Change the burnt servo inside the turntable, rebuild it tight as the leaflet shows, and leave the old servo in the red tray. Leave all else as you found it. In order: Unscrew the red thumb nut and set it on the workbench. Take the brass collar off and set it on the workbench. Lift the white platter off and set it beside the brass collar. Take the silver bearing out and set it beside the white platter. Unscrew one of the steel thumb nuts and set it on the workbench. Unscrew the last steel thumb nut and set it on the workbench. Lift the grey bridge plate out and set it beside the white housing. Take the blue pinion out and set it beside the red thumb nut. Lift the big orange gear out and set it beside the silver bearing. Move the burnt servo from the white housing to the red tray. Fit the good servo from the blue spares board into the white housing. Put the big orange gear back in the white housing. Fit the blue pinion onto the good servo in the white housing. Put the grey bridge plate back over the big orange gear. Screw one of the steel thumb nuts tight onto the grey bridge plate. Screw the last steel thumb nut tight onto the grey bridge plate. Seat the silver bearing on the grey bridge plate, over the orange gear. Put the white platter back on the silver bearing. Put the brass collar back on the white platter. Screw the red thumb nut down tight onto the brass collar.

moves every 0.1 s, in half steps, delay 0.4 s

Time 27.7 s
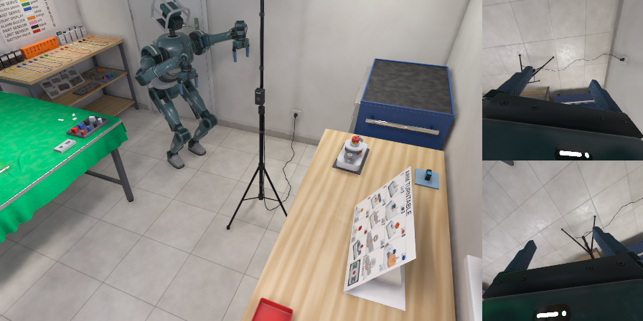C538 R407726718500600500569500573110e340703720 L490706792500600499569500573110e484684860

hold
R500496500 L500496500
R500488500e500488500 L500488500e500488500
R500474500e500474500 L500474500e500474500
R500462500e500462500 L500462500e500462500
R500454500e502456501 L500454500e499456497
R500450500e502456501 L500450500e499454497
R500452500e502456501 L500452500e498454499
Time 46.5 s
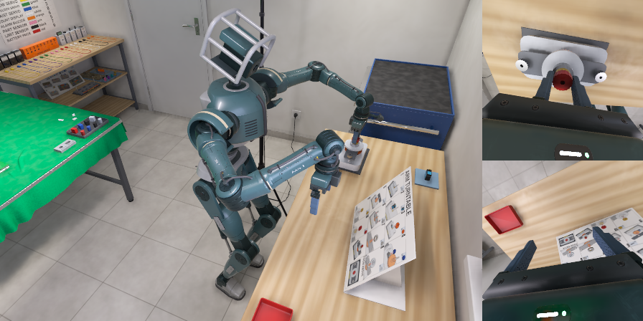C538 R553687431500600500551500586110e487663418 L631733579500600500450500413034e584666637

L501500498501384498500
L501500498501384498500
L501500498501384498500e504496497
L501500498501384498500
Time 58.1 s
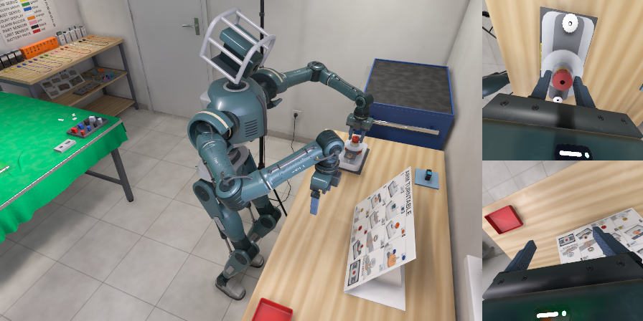C538 R553687431500600500551500586110e487663418 L630732579500600500571500429043e584666637

L500500500500616500500e499496502
L500500500499610502500
L500498500499568502500
L500500500500524500500
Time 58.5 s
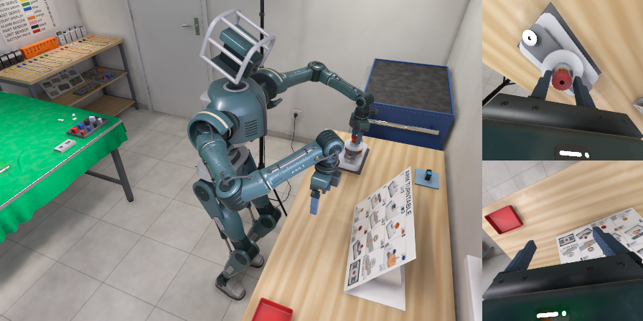C538 R553687431500600500551500586110e487663418 L630732579500600500490500400043e584667637

hold
hold
L500500500500488500481
L500500500500470500500
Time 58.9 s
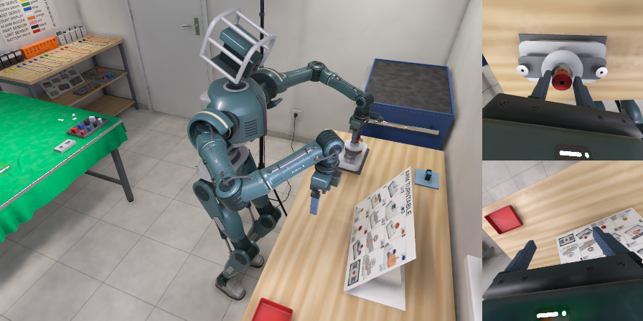C538 R553687431500600500551500586110e487663418 L630732579500600500433500425043e584666637

L500500500500434500500
L498500499500402500500
L498500499501386498500e499496502
L498500499501382498500
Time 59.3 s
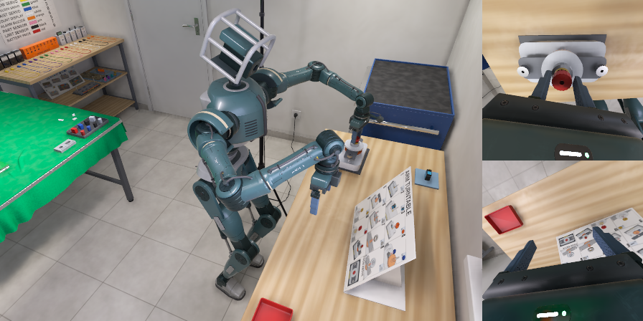C538 R553687431500600500551500586110e487663418 L631732579500600500438500422035e584666637

L498500499501384498500
L499500497501382498500
L499500497501382498500e504496497
L499500497500382500500
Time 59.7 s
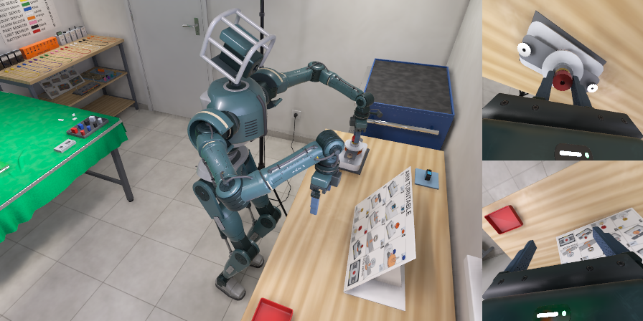C538 R553686431500600500551500586110e487663418 L631732579500600500505500400034e584666637

L499500497500382500500
L499500497501382498500
L500500496501384498500
L500500496501384498500e500498500
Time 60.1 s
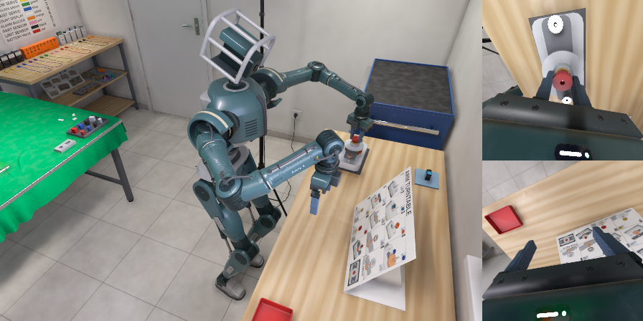C538 R553687431500600500551500586110e487663418 L631732579500600500581500441034e584666637

L502500496501384498500
L502500496502382496500
L502500496502380496500
L502500496502382496500e504496497
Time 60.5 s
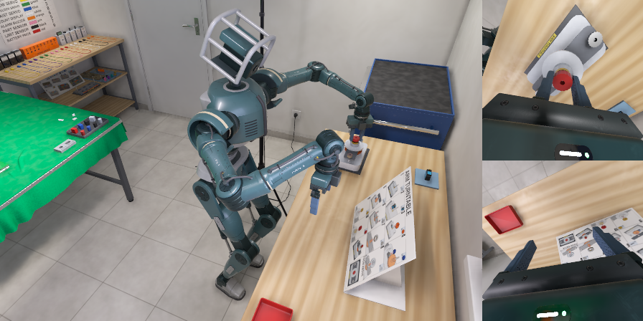C538 R553686431500600500551500586110e487663418 L630732579499600500599501514034e584667637

L502500496502382496500
L504500497502382496500
L503500499501384498500
L503500499503382499500
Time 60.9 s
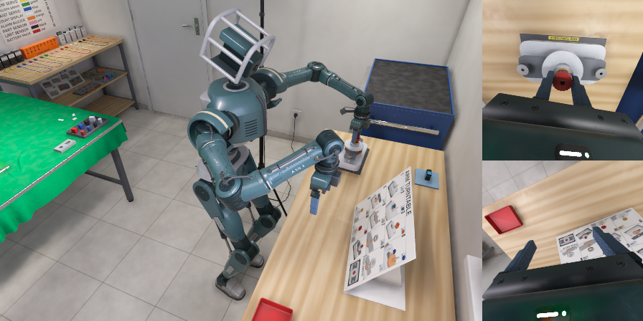C538 R553687431500600500551500586110e487663418 L630732579499600500543501590034e583666637

L503500499503382499500e504496495
L503500499503382499500
L503500499503382499500
L502500501503384499500
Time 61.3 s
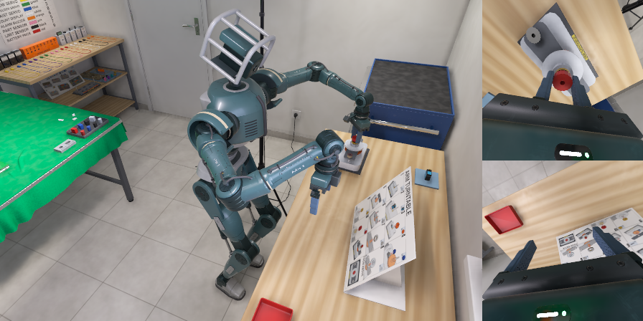C538 R553686431500600500551500586110e487663418 L630732579500600499457501590034e583667637

L500500500503382499500
L500500500503390499500e500496500
L500500500501432498500
L500500500501476498500
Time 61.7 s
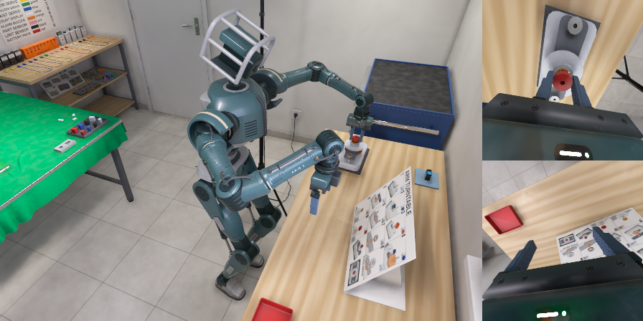C538 R553687431500600500551500586110e487663418 L630732579500600499403500524034e583667637

hold
hold
L500500500500512500514
L500500500500528500510
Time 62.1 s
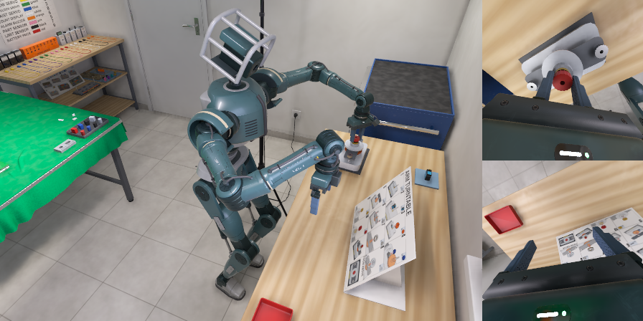C538 R553687431500600500551500586110e487663418 L631732579500600499407500462034e584666637

L500500500501564498500
L500500500500598500500
L500500500502614501500
L500500500500618500500e504494497
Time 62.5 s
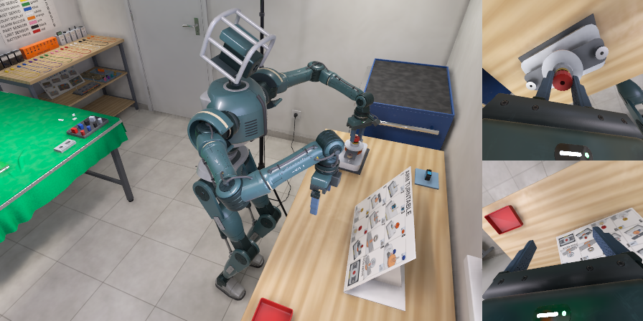C538 R553687431500600500551500586110e487663418 L630732579499600499405499467041e583667637

L500500500499618502500
L500498500499616502500
L500500500500616500500
L500502500500618500500
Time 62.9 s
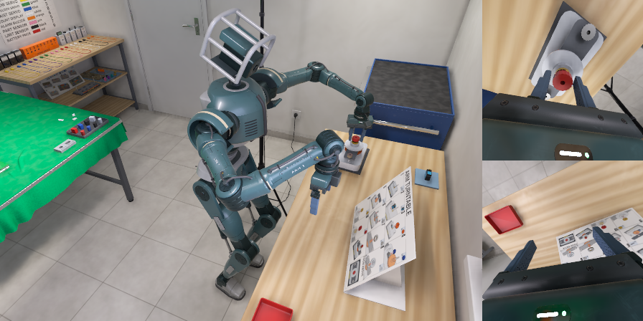C538 R553687431500600500551500586110e487663418 L630732579500600500408500539044e584666637

L500500500499618502500
L500498500499616502500e504494497
L500500500500616500500
L500500500500616500500
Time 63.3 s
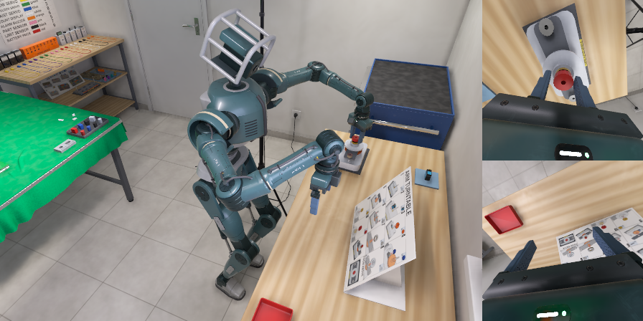C538 R553686431500600500551500586110e487663418 L630732579500600500471500596044e583667637

L499502502502618501500
L502500501500618500500
L500500500499618502500e500498500
L500500500499618502500
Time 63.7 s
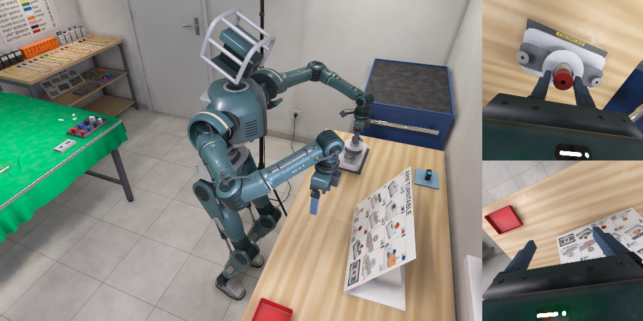C538 R553687431500600500551500586110e487663418 L630732579500600500555500583044e584666637

L500500500500616500500
L500500500500616500500
L500500500500616500500e504494497
L500500500500618500500
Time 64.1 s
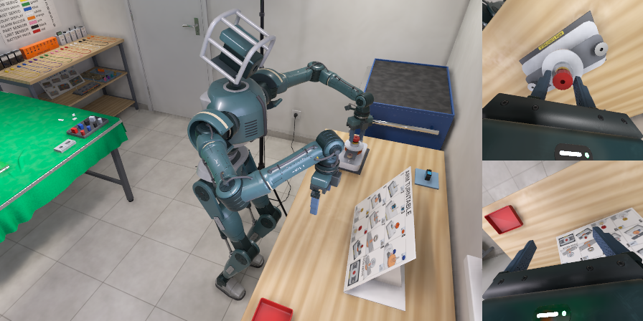C538 R553686431500600500551500586110e487663418 L630732579500600500600500509044e584666637

L500498500500618500500
L500500500499616502500
L500500500499616502500
L500500500500616500500
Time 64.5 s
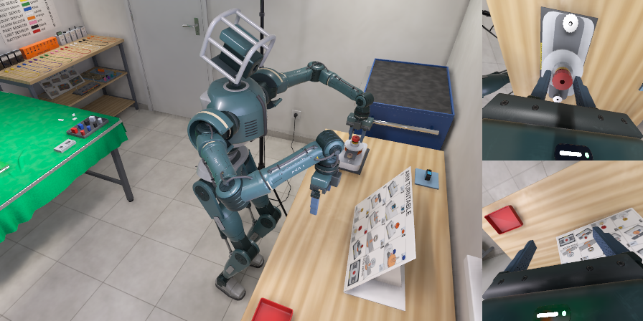C538 R553687431500600500551500586110e487663418 L630732579500600500578500438044e584666637

L500500500500618500500e504494497
L500500500500610500500
L500500500500568500500
hold
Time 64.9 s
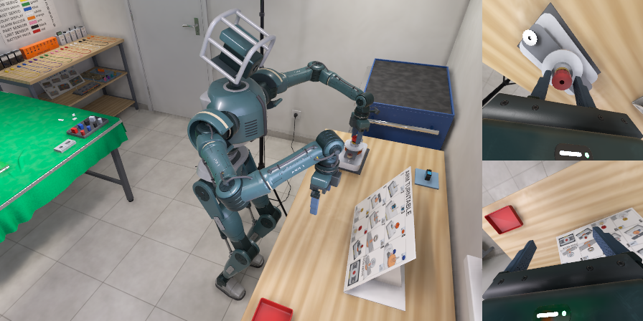C538 R553687431500600500551500586110e487663418 L630732579500600500491500400044e583667637

hold
L500500500500500500500
hold
L500500500500498500480
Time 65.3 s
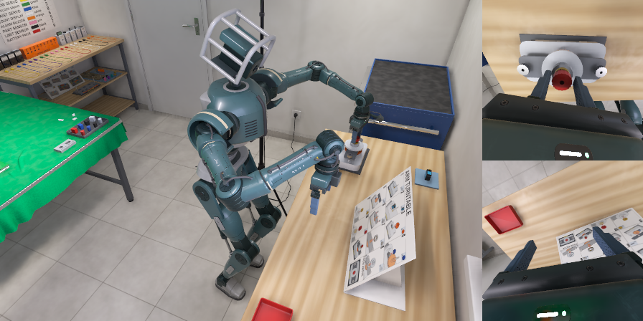C538 R553687431500600500551500586110e487663418 L630732579500600500433500426044e584666637

L500500500500488500500
L500500500500472500500
L498500499500436500500
L498500499500402500500
L498500499500386500500
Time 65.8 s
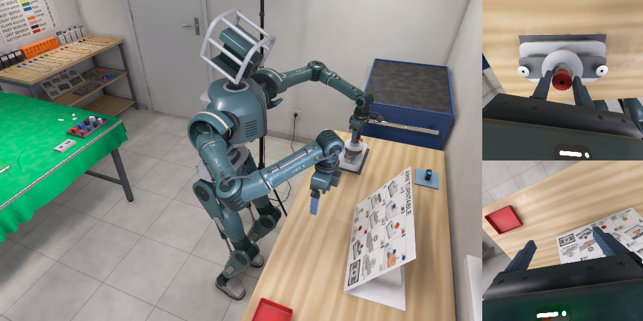C538 R553687431500600500551500586110e487663418 L631732579500600500436500423034e584666637

L498500499501382498500e500498500
L499500497501382498500
L499500497501384498500
L499500497501382498500e504496497
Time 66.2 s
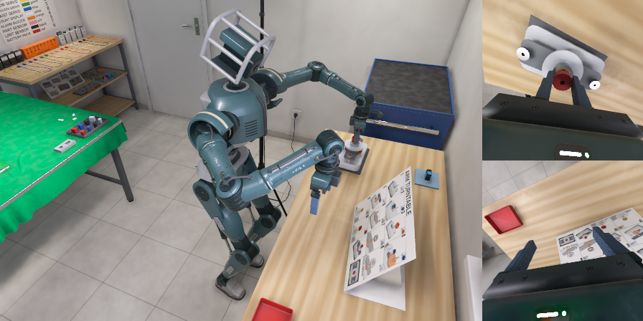C538 R553687431500600500551500586110e487663418 L631732579500600500494500400034e584667637

L499500497501382498500
L499500497501384498500
L499500497501382498500
L499500497501382498500
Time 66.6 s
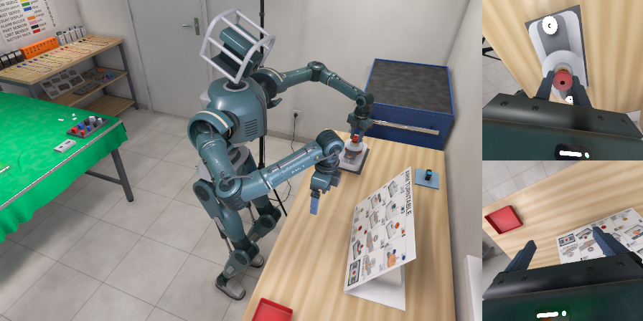C538 R553687431500600500551500586110e487663418 L631732579500600500574500433034e583666637

L499500497501382498500
L501500498503382499500e504496495
L501500498503382499500
L502500496501384498500
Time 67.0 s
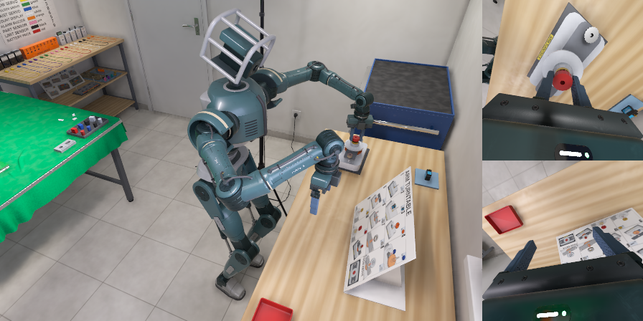C538 R553686431500600500551500586110e487663418 L630732579500600499599500514034e583667637

L501500498501382498500
L501500498501382498500
L501500498503382499500e504496495
L501500498503384499500
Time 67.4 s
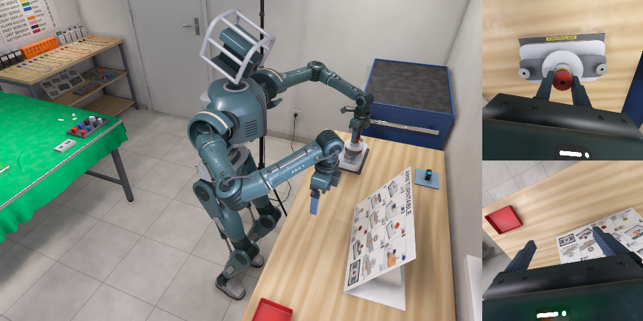C538 R553687431500600500551500586110e487663418 L630732579499600499553501585034e583666637

L501500498503382499500
L501500498503382499500
L501500498503382499500
L501500498503382499500e504496495
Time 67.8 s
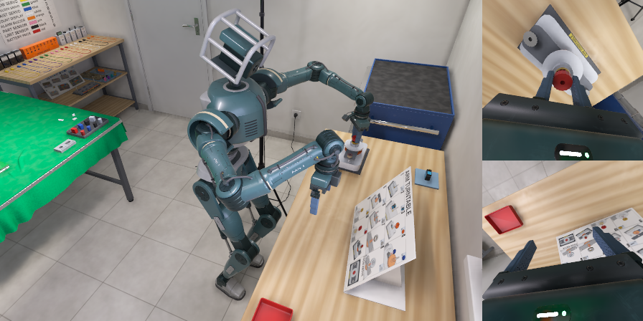C538 R553686431500600500551500586110e487663418 L630732579500600499468501595034e583666637

L500500500503382499500
L500500500503384499500
L500500500502392501500
L500500500502432501500
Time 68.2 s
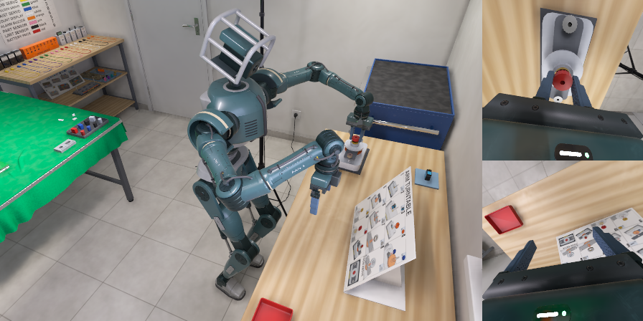C538 R553686431500600500551500586110e487663418 L630732579500600499406501534034e583666637

L500500500502474501500
hold
hold
L500500500502512501514
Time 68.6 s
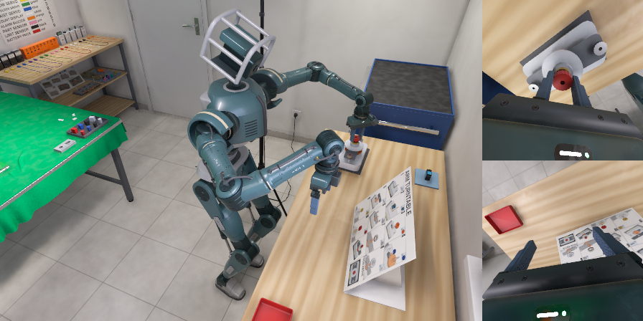C538 R553687431500600500551500586110e487663418 L631732579500600499407500463034e583667637

L500500500502528501510
L500500500502562501500e504492495
L500500500502594501500
L500500500500608500500
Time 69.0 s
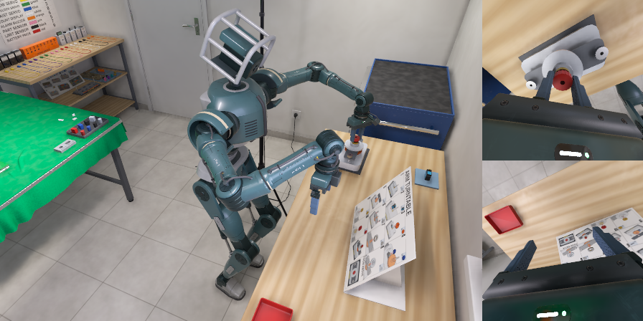C538 R553687431500600500551500586110e487663418 L631732579500600499407500464039e583667637

L500500500499610502500
L500500500499610502500
L500500500499610502500
L500500500500612500500
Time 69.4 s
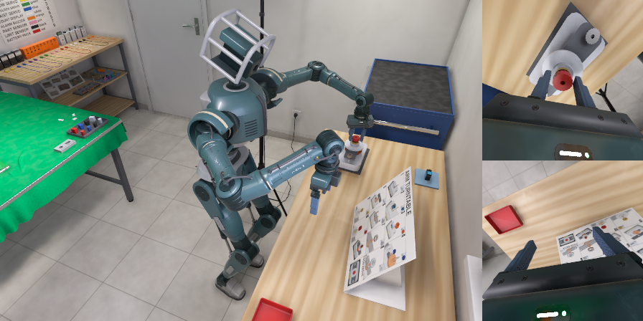C538 R553687431500600500551500586110e487663418 L630732579500600500403500526044e584666637

L500500500500612500500e504494497
L500500500500610500500
L500498500499612502500
L499500502501612503500
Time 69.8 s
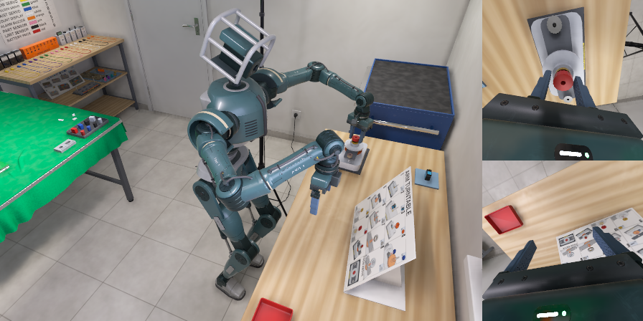C538 R553687431500600500551500586110e487663418 L631732579500600500455500589044e583667637

L500500500500610500500
L500502500500610500500
L500500500500610500500e504494497
L500500500500612500500
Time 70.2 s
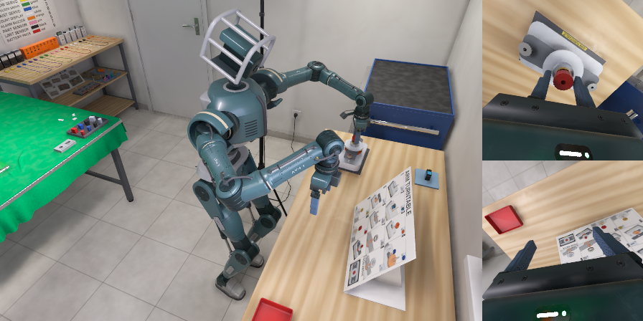C538 R553687431500600500551500586110e487663418 L630732579500600500536500593044e584666637

L500500500500604500500
L500500500501566503500
hold
L500500500500504500500
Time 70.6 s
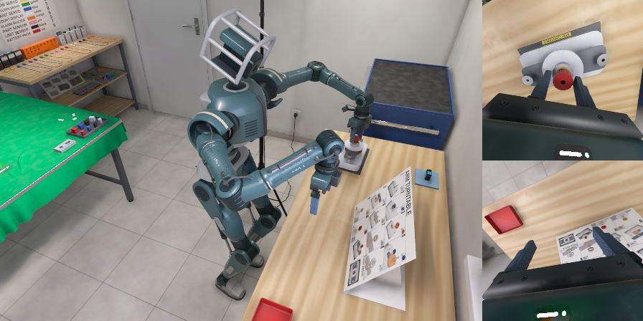C538 R553687431500600500551500586110e487663418 L631732579500600500593500536044e583666637

hold
hold
L500500500500488500480
L500500500500470500500
